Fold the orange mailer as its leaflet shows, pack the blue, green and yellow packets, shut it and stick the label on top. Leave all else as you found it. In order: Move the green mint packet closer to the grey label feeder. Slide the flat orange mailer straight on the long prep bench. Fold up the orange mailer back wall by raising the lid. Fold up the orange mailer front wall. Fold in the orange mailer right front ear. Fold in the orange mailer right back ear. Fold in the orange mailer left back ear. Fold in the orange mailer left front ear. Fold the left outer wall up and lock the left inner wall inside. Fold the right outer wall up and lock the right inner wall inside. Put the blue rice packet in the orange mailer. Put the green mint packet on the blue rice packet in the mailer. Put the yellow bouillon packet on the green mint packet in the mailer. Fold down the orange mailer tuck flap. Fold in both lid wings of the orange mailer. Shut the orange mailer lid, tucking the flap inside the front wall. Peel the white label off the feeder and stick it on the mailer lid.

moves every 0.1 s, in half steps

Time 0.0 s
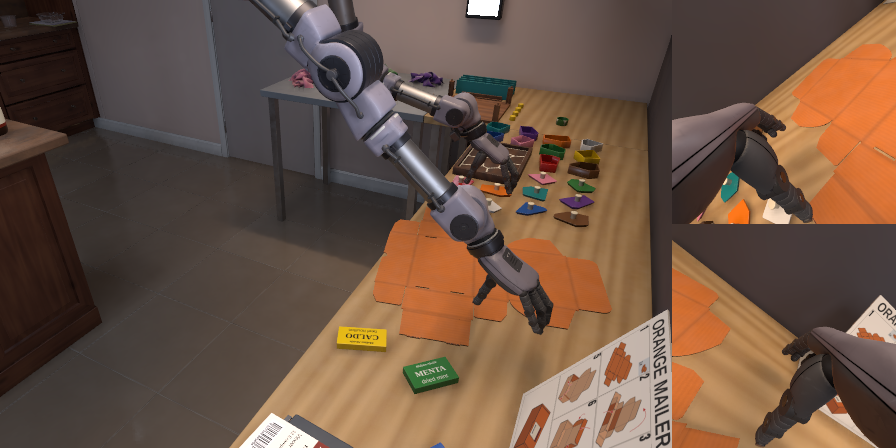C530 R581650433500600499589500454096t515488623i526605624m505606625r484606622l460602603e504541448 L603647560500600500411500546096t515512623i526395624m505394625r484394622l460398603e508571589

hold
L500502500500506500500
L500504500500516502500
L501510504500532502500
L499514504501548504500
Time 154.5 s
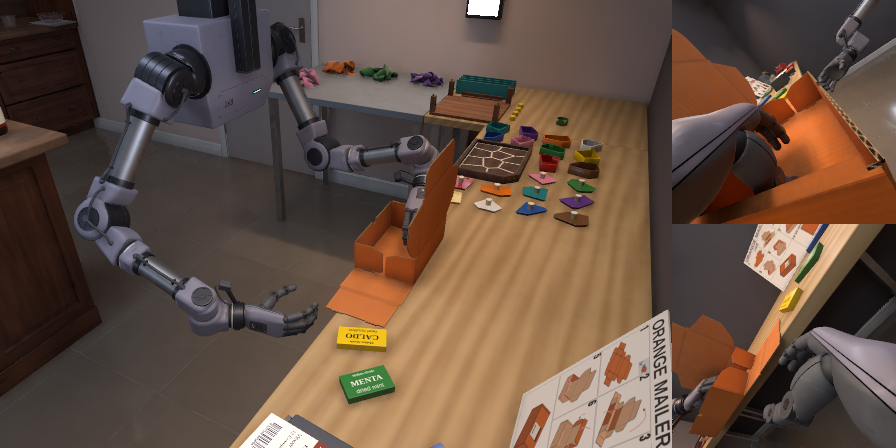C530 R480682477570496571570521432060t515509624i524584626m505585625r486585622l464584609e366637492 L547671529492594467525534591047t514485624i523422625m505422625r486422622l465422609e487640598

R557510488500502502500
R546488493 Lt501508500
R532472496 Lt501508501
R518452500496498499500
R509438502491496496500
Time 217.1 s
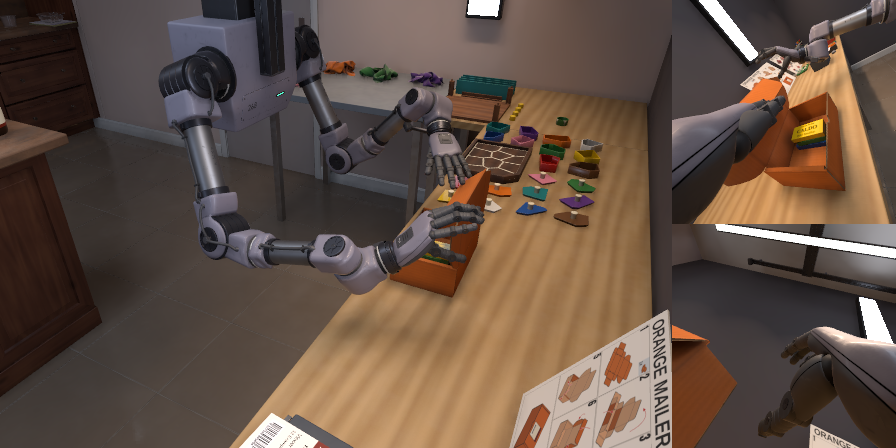C530 R561620451599514500514401500089t515495624i525598625m505599626r485598622l461597606e437641483 L565642548503596474493527596029t556396575i530356596m505348603r480354596l456378586e503647608

L492490564r501506506
L501492589l500500499
L511496605r500504504
L521496612r500498498
L529496608496498499500r500496496
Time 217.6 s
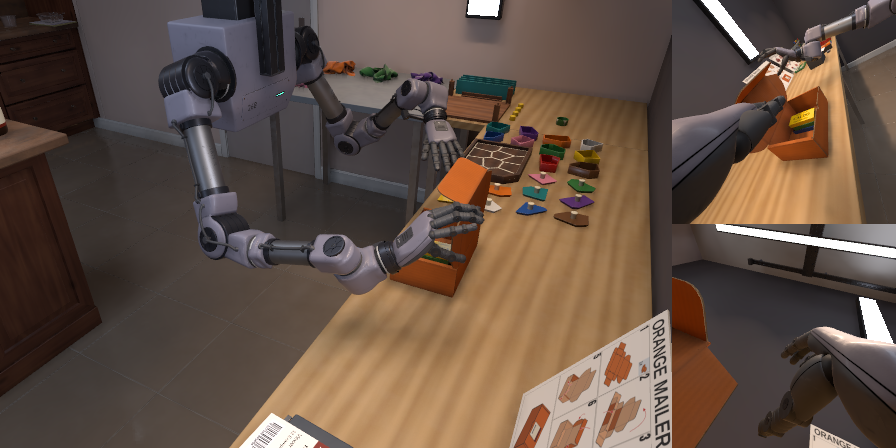C530 R561620451599514500514401500089t515495624i525598625m505599626r485598622l461597606e437641482 L566640570503597475493525597030t556396575i530356597m505347602r480360602l456378585e509642644

L543490576482492494500
L559482534466486490500r500498498
L575474486452480484500
L585470455441476480500
L589468439436474478500
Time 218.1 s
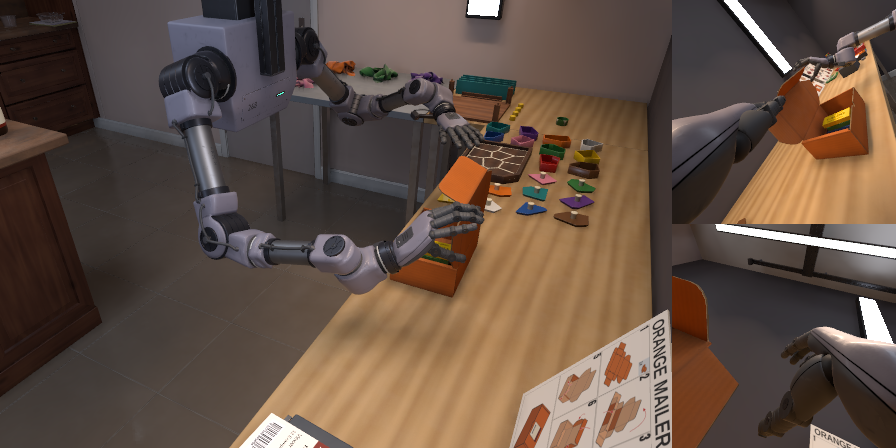C530 R561620451599514500514401500089t515495624i525598625m505599626r485598622l461597606e437641482 L582634575516584448486554583030t556396575i530357597m505347602r480356598l456378585e510630667

L592468434434472476500
L592468432434472476500
L590470433436474476500
L586472434438474477500
L577476440445476479500
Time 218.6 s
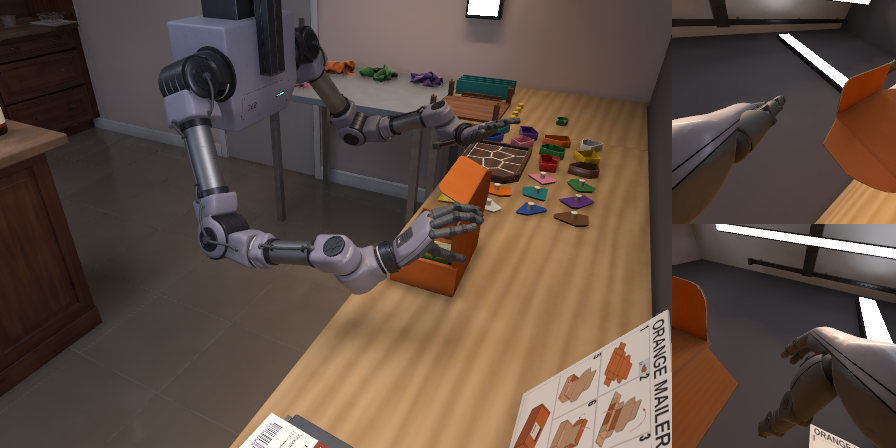C530 R561620451599514500514401500089t515495624i525598625m505599626r485598622l461597606e437641483 L606625558544539419486592537030t556396575i530357597m505347602r480356598l456378585e513639645

L562480453457482485500
L543482466468486488500
L524488481481492492500
hold
hold
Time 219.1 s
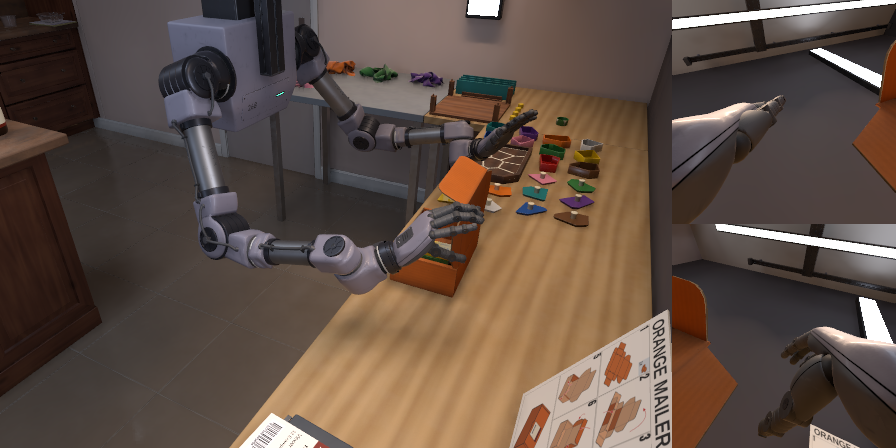C530 R561620451599514500514401500089t515495624i525598625m505599626r485598622l461597606e437641483 L617620550556514418492599512030t556396575i530357597m505347602r480356598l456378585e520638632

hold
L500500500
Lt505503502i500503503m500501501
Lt521524514i498512512m500509508r500503503l500500501
Lt519554533i498520518m500525517r501512512l501504506
Lt492580545i497528520m500531518r503524518l503512513
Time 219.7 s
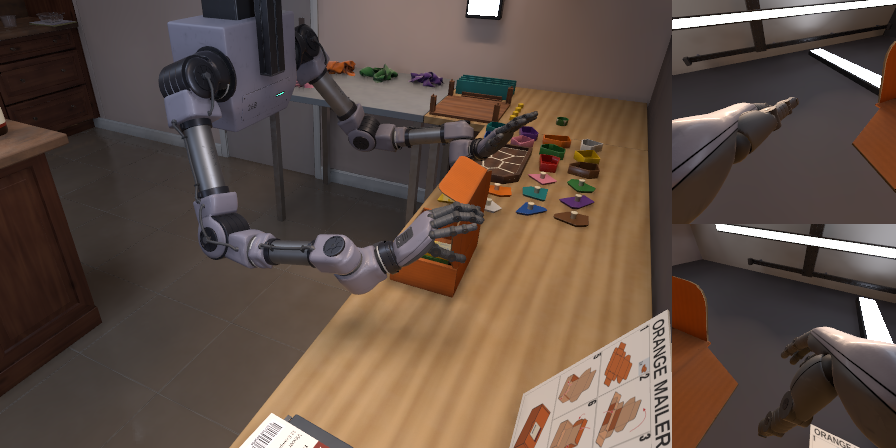C530 R561620451599514500514401500089t515495624i525598625m505599626r485598622l461597606e437641482 L617620550555514418492599512040t574418588i529367608m505357611r480359602l456378586e520638632

Lt447591536i497526516m500530513r503530519l503514513
Lt446565518m500520507r502520511l503514512
Lt460536502i499508504m500515503r501515506
Lt484515497m500508501l501506504
Lt492502499i500505501m500505500r501506501
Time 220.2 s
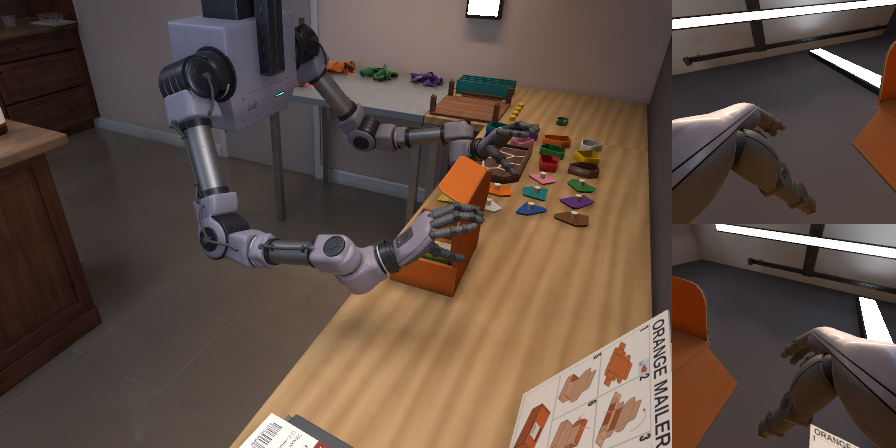C530 R561620451599514500514401500089t515495624i525598625m505599626r485598622l461597606e437641482 L617620550555514418492599512096t519510624i526395624m505393625r484392621l460396602e520638632

R503500503500498500500 L495500495t496496500i499505501m500505500r501506500l501504503
R506500509 L485500490500498500500t498494501i500504500m500505500l501504502
R511500520500496500500 L470500479500496500500i500500499m500506500r500505500
R514500529500496500500 L457500472500496500500r500504500l501502501
R512500536500496500500 L450500466500496500500i500497498m500503500
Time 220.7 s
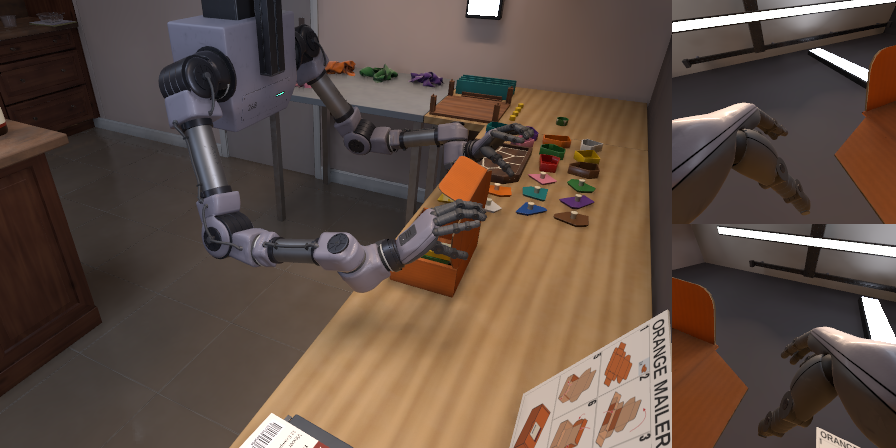C530 R563620455599514502514401500089t515495624i525598625m505599626r485598622l461597606e439642485 L611620547557514419492599512088t515506624i525405627m505400625r484400621l462404606e515641631

R505500534 L452502467i500496498
R494502531501500498500 L455500477498496499500
R485500529501502498500 L458500490t500499500i501494498m500501500
R477502529501504496500 L461502500498496499500t500501500i501491498
R472502526499506496500 L463502508497494497500i501495498
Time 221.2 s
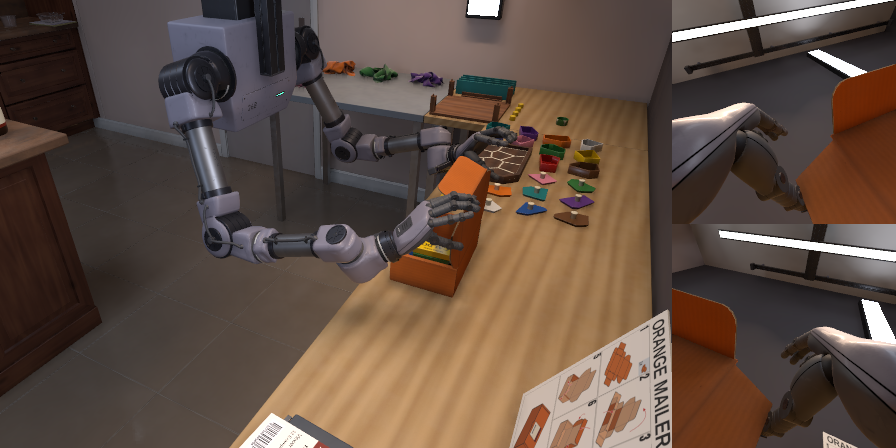C530 R561620463599512501512401500089t514495624i525598625m505599626r485598622l461597606e436645490 L600620542560513421492599510087t514504625i525403627m505402625r485401621l462405607e505647630

R470502527499506496500 L461502508495494497500i500498498
R470500529500508494500t503500500 L458502507495492497500t502500500i500500499
R474500534502508491500 L457502501495492495500
R478500535502508491500t506502501 L460500496493492496500i500496498m500499500
R485500537502508491500t507502501 L460500490493492496500t504499500i500496498
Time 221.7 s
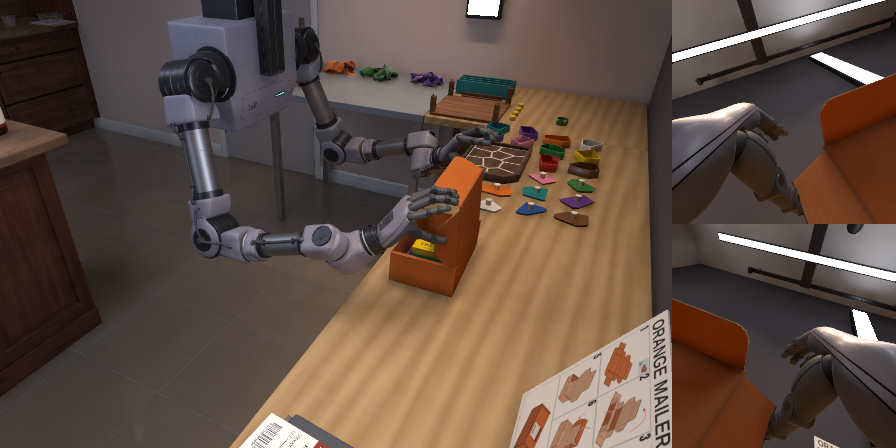C530 R554621469600508495508400500089t511494624i525598625m505599626r485598622l461597606e428649496 L590621544565508425496600506087t511505624i525405627m505402625r485401621l462405607e497650632

R489502538500508494500t507502501 L463500485493492496500t504496501i501493498m500501500
R494500541500506494500t506501501 L464500481495494497500t503492502i501496499m500503500
R498500540501504496500 L467500478496496499500t503488502i500499500m500504501
R502498539 L471498475t503490501m500502500
R503498534t502499500 L475496476498498499500t502494501m500501500
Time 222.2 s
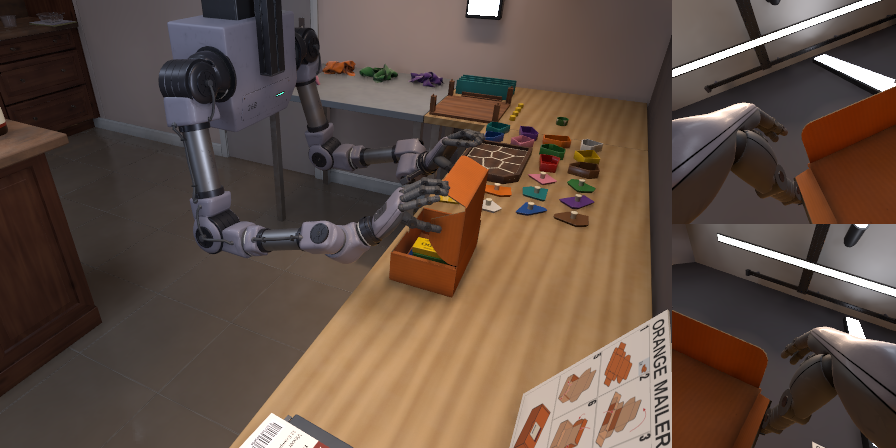C530 R552621479599504490504400500087t517496625i525598625m505599626r485598622l461597606e427652506 L582621539569504428497600503076t513495626i525404627m505405626r485401621l462405607e487653627

R503496528 L482496480t502511498i500498498m500497499
R503496518t501499500 L488498487500500500500t502513498m500497500
R503498510 L494498491t503514497i500499498m500497500
Rt501502500 L497500497t503509498i500500499
Li500498498
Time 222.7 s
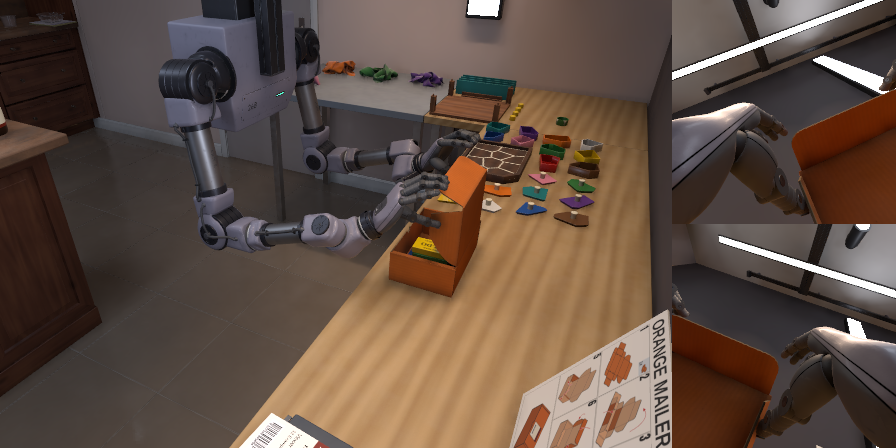C530 R553620483599504490504400500090t516493624i525598625m505599626r485598622l461597606e428653511 L579620536570503428498600503089t514508624i525404626m505402625r485401621l462405607e484653623

Rt501503500 Lt503503499i500497499
Rt500502500l500499500 Lt502500500i500498499m500501500r500501500l500501501
R501500498504496499500t499505500i500496500m500496500r500497500l501497501 L502502499497506503500t501493501i500503500m500504500r500505500l501504502
R501502496508490500500t499507500i500495500r500496500 L504502501496512507500t501490501i500505500m500505500r501506500
R503504489515478502500i500495500m500496500r500496500 L511504503491524515500t501491501i500505500m500505500r501506500
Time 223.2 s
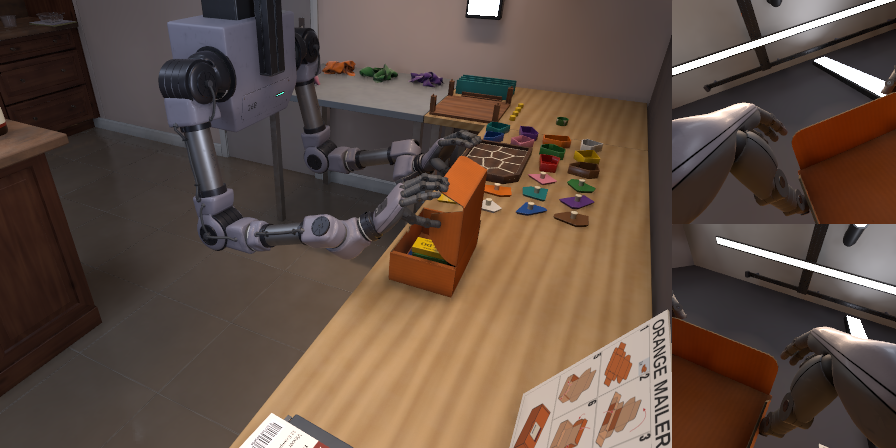C530 R553620483600504493504400497083t514497624i525595626m505596626r485596622l462594607e428653510 L579620536567504425496600501084t514504624i525405626m505405625r485406621l462408608e485653624

R506508484524466504500t501507501i500495500m500495500r500496500l501497502 L518506506489538521500t501493501i500505500m500505500r501506500l501502501
R509510481531458506500t501507501i500495500r500496500l501494502 L524510504487546528500t501493500i500505500m500505500r501506500l501503501
R509510481535454507500i500495500m500495500r500496500l502491502 L526510504484548533500i500505500m500505500r501505500l501503501
R512512482538456513500t502503500i500495500m500495500r500496500l502491501 L525512500485544539500t501495500i500505500m500505500r500505500l501504501
R512514482544460517500t502502500i500495500m500495500r500496500l501494500 L522514498489542544500t501494500i500505500m500505500r500505500l501506500
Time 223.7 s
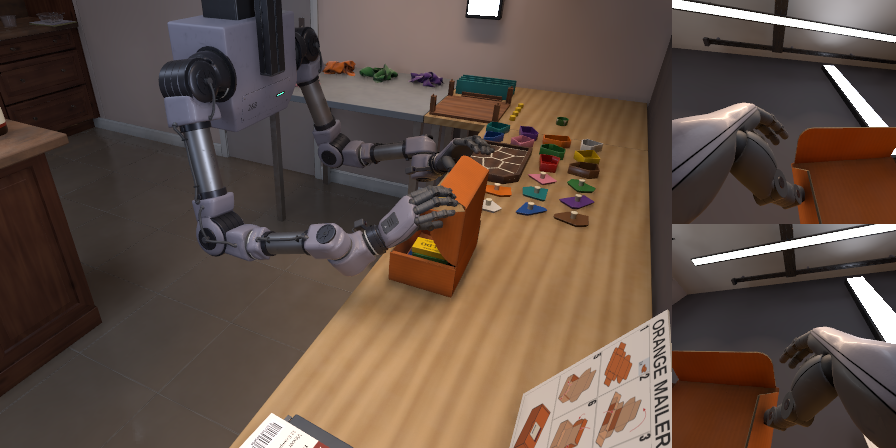C530 R555623480595507529515404475067t513506625i524587625m505589626r485590622l464584609e431650499 L583623537533507406470595497067t514495624i524413625m505412625r486414621l463412609e497650628

R514516484545462523500t502502500i500495500m500495500r500495500l501495500 L522514496492538550500t501494500i500505500m500505500r500505500
R517516485546462527500t502503500i500495500m500495500r500495500l501494500 L522516496493538553500t501495500i500505500m500505500r500505500l501504500
R517518487546464531500t502503500i500495500m500495500r500495500l501494500 L521518494496536557500t501494500i500505500m500505500r500505500l501505500
R518518491545466538500t501503500i500495500m500495500r500495500l501494500 L518518491503536557500t501495500i500505500m500505500r500505500l501505500
R517520493544466542500t501504500i500495500m500495500r500495500l501494500 L516520490508534560500t501495500i500505500m500505500r500505500l501504500
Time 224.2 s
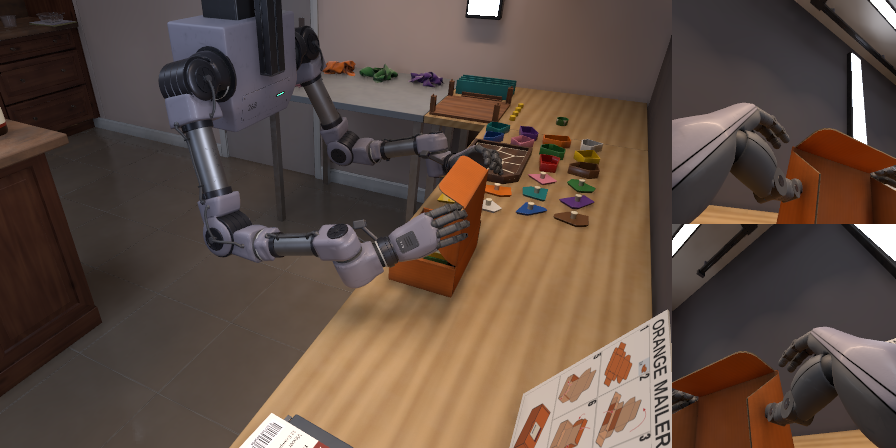C530 R558627477578511562549428451053t514512625i523579625m505581626r486582622l466575609e437647494 L587627535496511401432572510051t514487624i523421625m505420625r486422621l465421609e504648626

R517522495543466545500t501504500i500495500m500495500r500495500l501495500 L513520488512534561500t501496500i500505500m500505500r500505500l501504500
R516520498539468548500t501504500i500495500m500495500r500495500l501495500 L511520489516530562500t501496501i500505500m500505500r500505500l501505500
R515520500537470552500t500504500i500495500m500494500r500495500l501495500 L508520490520528561500t501496501i500505500m500505500r500505500
R511520501533474555500t500504500i500495500m500494500r500495500l501495500 L504518491524526558500t501496500i500505500m500505500r500505500l501504500
R509520504529476554500t500504500i500495500m500494500r500495500l501496500 L501518489525524555500t500496500i500505500m500505500r500505500l501505500
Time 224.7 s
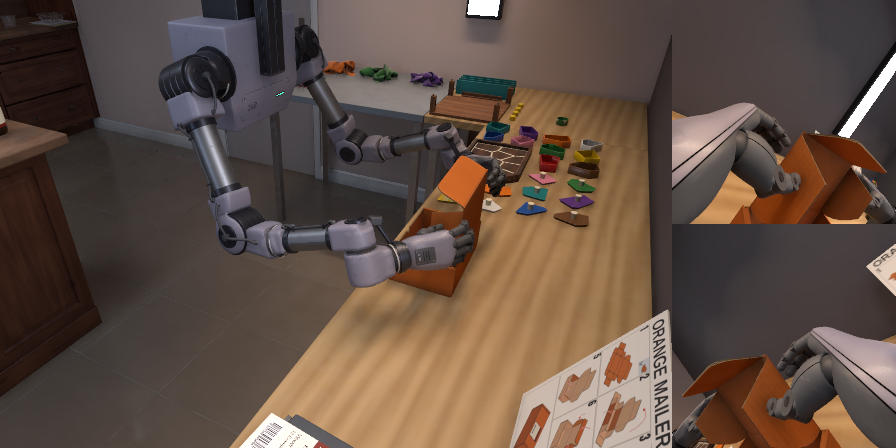C530 R560633478552513585584475453039t515518624i523572625m505573626r487575622l468567609e446643491 L588633533463514408412525540037t515480624i523428625m505428625r487430621l467427609e511644621

R508514508521480542500t500505500i500495500m500494500r500494500l501495500 L501514489521520542500t500496500i500505500m500505500r500505500l501505500
R507508513514484529500t500505500i500499500m500494500r501494500l501496500 L497510488516516529500t500496500i500505500m500505500r500505500l501505500
R507504517506490515500t500506500m500497500r500494500l501496500 L492506486508510514500t500495500i500501500m500505500r500505500l501505500
R507502519502494506500t501506500m500500499r501494500l501496500 L489502482503506505500t501494500m500505500r500505500l501505500
R507500519t501507500i500501500r500499500l501496500 L487502481501504502500t501494500i500499500m500499500r500505500l501505500
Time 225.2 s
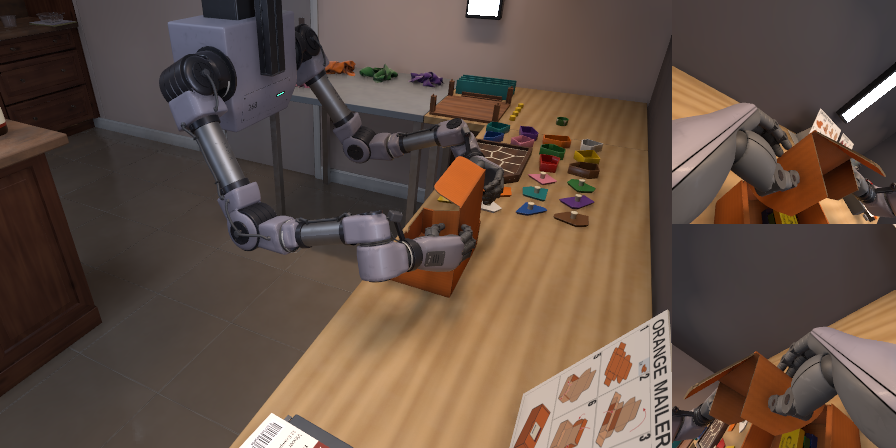C530 R562635481537514592593501462031t514522625i522569626m505567626r487567622l469561609e452639490 L587635530449514415415500552028t514477625i522433625m505435625r488437621l468435609e516641616

R510500516t501504500 L490500478t501493500r500505500l501505500
R513500517t501507498i500496499m500497499r500498499l499503500 L492500477t500493500r500499500l501505500
R516498521501498498500t500508498i500495499 L491498475t500492499l501504500
R515498519t500507498i500495499m500496500 L494498477498500499500t501496499i500502500m500501500r500498500l500498500
R517498516501498498500l500502500 L499498480t501492498i500505499m500502500
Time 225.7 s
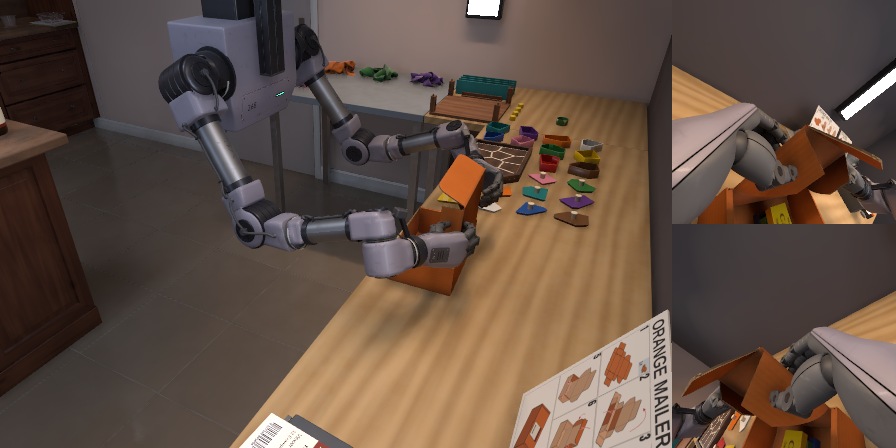C530 R564635484536515592593500463024t515528624i522567625m505566625r488566622l469561609e455639492 L585635526447514416415499553022t514470625i522432626m505433625r488438621l469441610e515641612

R517498516501498498500l500499500 L501498481498502499500t501493498
R516498514l500501500 L501498481t501492498i500504499m500502499
R513498511i500498500m500498500l500501500 L500498484t501493498i500503499m500502499l500501500
R513498511499500498500t501503500i500497500l500501500 L500498484499500498500i500503499m500502499
R511498510t501505499m500497499 L501500487t501494499i500504499m500502500
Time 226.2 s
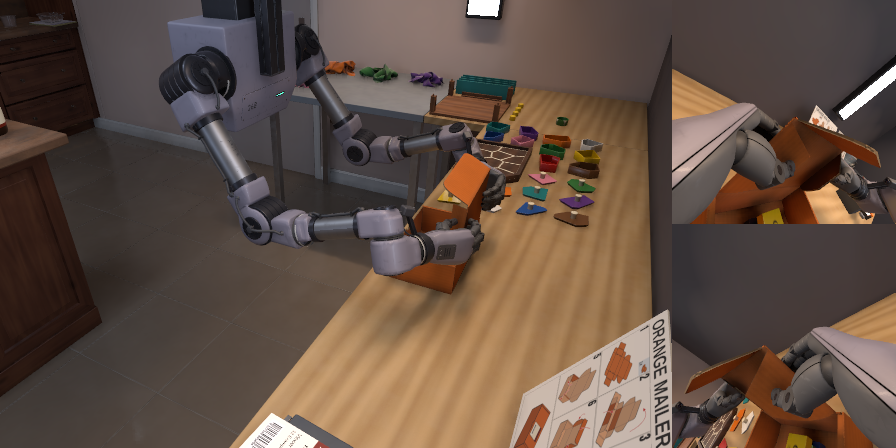C530 R568635487535514592593500464019t515531623i522565625m505564625r488564621l469563609e459638494 L585635521447514417416501554011t515463623i522437624m505436624r488439621l469439609e516640608

Rt501506499i500496499m500496499 Lt500495499
R503500503499500498500t501508499i500495499r500499500
Rt501508498i500495499m500496499 L499500498t499500500i500501500l500501500
Rt502509498i500494499m500496499 Li500502500
Rt501510497i499493498m500495498r500499500 L499500498t500498500m500501500
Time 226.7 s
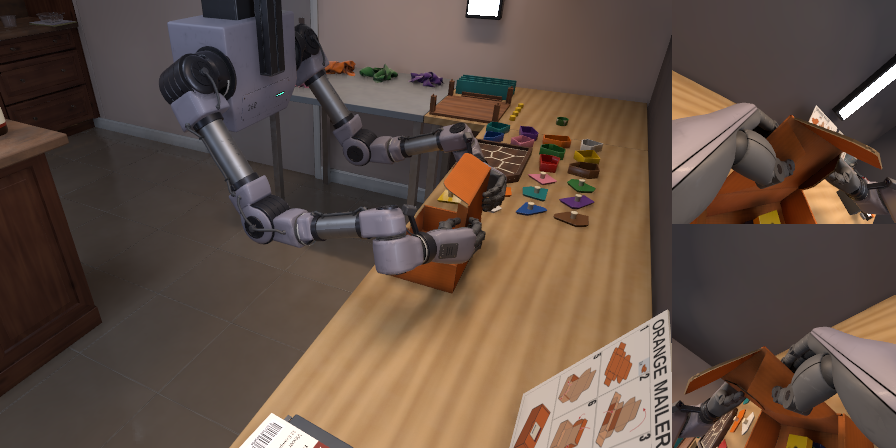C530 R569635487535514593593499465013t515534623i522562625m505561625r488563621l469563609e459638494 L586635520447514417416501554009t515463623i522439624m505438624r488439621l469440609e516639607

Rt501510497m500495498 Lt500498499i500501500
Rt501511497i500494498m500495499r500499500 Lt500497499l500501500
Rt501509497m500496499r500499500 Li500501500m500501500
Ri500495499m500496499r500499500
Ri500495499m500496499r500499500 Ll500501500
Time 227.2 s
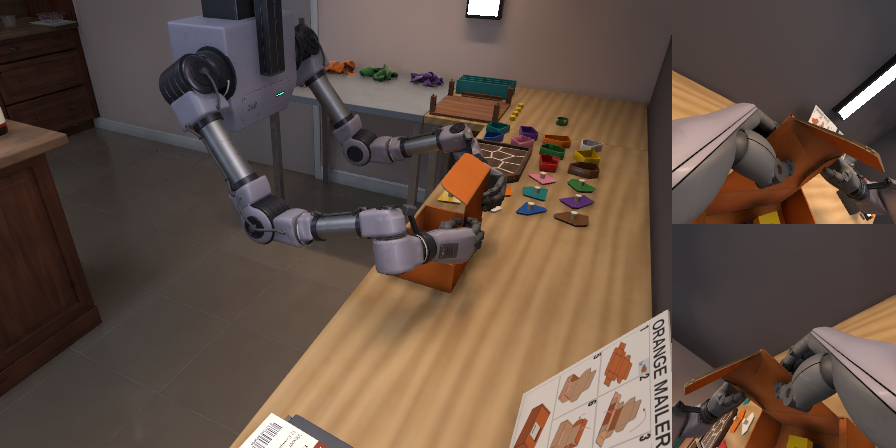C530 R569635487535514592593499464003t516540622i521558624m505558624r488562621l469563609e459638494 L585635520447514417416501554009t515463623i522439625m505439624r488439621l469441609e516639607

Rt501506498r500499500
Rt501507498i500495499r500499500
Rm500496499r500499500 L503500503
Rt501508498r500499500 L503500505
Rt501509497i500495498r500499500 L506500509501502502500
Ri500494498m500495498r500499500 L507500513
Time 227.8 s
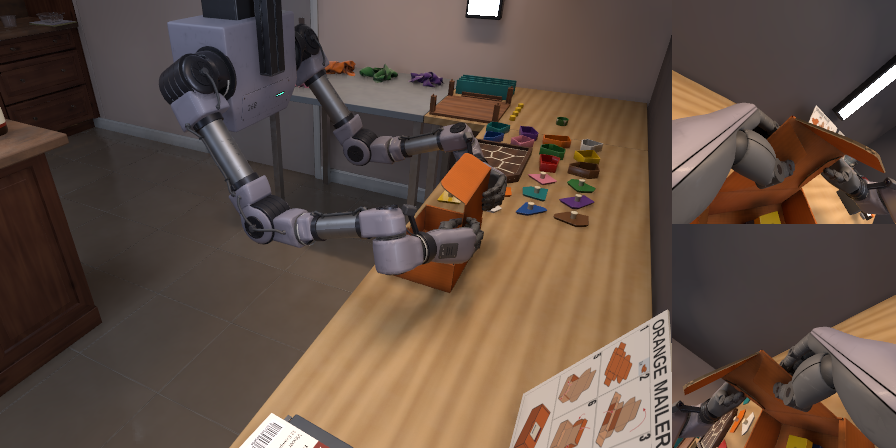C530 R569635487535514592593499464003t516539623i521557624m505557624r488560621l469563609e459638494 L586635521446514417416501554008t515463623i522439625m505439625r488439621l470442609e517639608

Rr500499500 L507500513i500502500
Rr500499500 L504500509t501496499
R500500500
Rr500499500 Li500502499
Lm500501500l500501500
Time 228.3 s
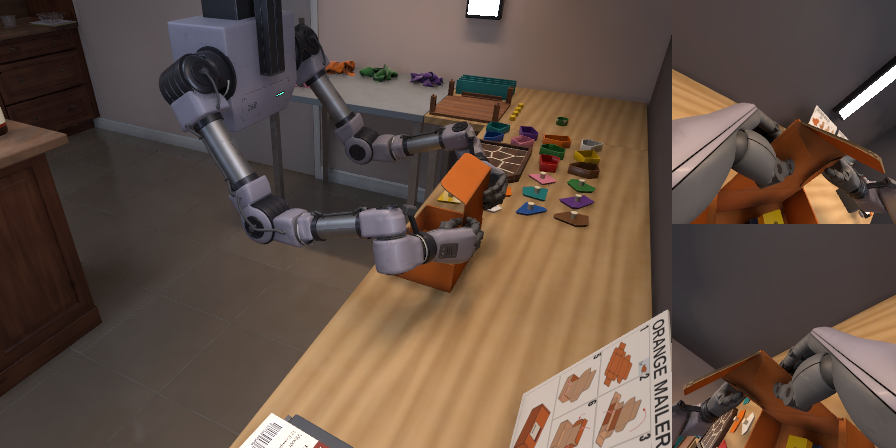C530 R569635487535514592593499464003t516539623i521557624m505556624r488559621l469563609e459638494 L587635523446514417416500555007t515462623i522439625m505439625r488439621l470442609e518639609

hold
hold
R495500503499498496500 L497500503499502496500t500496499i500502499
R487502507496498491500 L489502507495504489500t501494498i500503499
R474504513489498482500 L477504514491506480500t501493498i500504499m500501499
R465506517485498475500 L468506519487508473500m500502499
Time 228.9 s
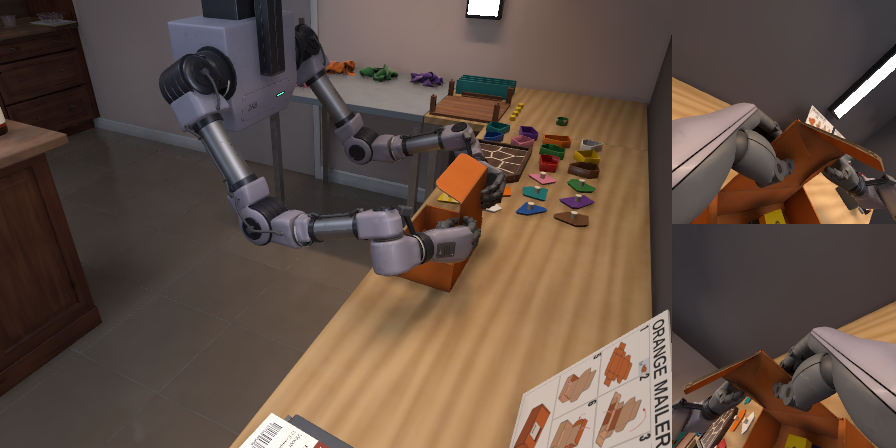C530 R567635489535515592593491466003t516539623i521557624m505556624r488558621l469563609e457639495 L585635524445515418418508557006t515461623i522440624m505440625r488439621l470443609e517640611

R460512521484494469500 L462510522485510467500t501493498i500505499
R460516521481492466500 L462516522483510465500t501492497i500506498m500503499r500501500
R460520521479492466500 L464520520483510465500t501490496
R460526521479492466500 L464524520484510465500t501489496i500506498
R462530520479490466500 L464528520486510462500m500504499r500501500l500502499
